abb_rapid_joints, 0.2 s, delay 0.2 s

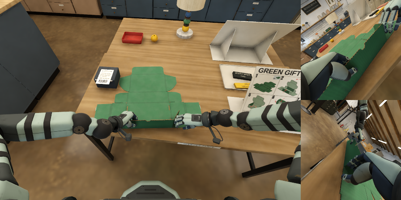R joints 105 45 17 106 -26 -20 -111, 420 -147 31, 11 35 -93, 16 92 36, 27, tips 13 20 105, 17 58 105, 3 61 106, -11 60 102. L joints 80 51 69 126 19 41 -58, 426 75 47, 2 -31 -95, -95 28 -11, 0, tips 17 -37 102, 20 -48 104, 4 -43 105, -11 -39 102. Torso joints 720. Base. Head 0 54. Camera 123 -1 663, 58 0 -81, 0 -100 0
T_ROB_R: MoveAbsJ [105.1,45.4,17.5,106.0,-26.3,-19.8,-110.9], vmax, fine, tool0;
T_ROB_R: g_MoveTo 27.1;
T_ROB_R: Set_thumb [12.9,20.3,104.8];
T_ROB_R: Set_index [17.5,58.4,105.1];
T_ROB_R: Set_middle [3.1,61.4,105.8];
T_ROB_R: Set_ring [-10.7,60.0,102.0];
T_ROB_L: MoveAbsJ [79.7,51.1,69.0,126.1,18.9,41.4,-57.8], vmax, fine, tool0;
T_ROB_L: g_MoveTo 0.0;
T_ROB_L: Set_thumb [17.2,-37.3,101.6];
T_ROB_L: Set_index [20.1,-47.7,104.3];
T_ROB_L: Set_middle [4.3,-42.9,104.7];
T_ROB_L: Set_ring [-10.6,-39.4,101.6];
Set_torso [719.5];
Set_base [0.0,0.0,0.0];
Set_head [0.0,54.3];

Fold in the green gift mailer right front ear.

T_ROB_R: MoveAbsJ [105.0,45.1,14.1,102.4,-30.7,-22.5,-125.4], vmax, fine, tool0;
T_ROB_R: g_MoveTo 26.9;
T_ROB_R: Set_thumb [13.0,20.0,104.7];
T_ROB_R: Set_index [17.4,58.6,105.1];
T_ROB_R: Set_middle [3.4,59.7,104.8];
T_ROB_R: Set_ring [-11.2,65.8,103.7];
T_ROB_L: MoveAbsJ [78.3,50.6,68.0,125.7,17.5,42.0,-59.3], vmax, fine, tool0;
T_ROB_L: Set_thumb [18.4,-64.5,84.6];
T_ROB_L: Set_index [16.0,-29.5,95.3];
T_ROB_L: Set_middle [4.2,-32.7,99.2];
T_ROB_L: Set_ring [-9.6,-37.9,100.5];
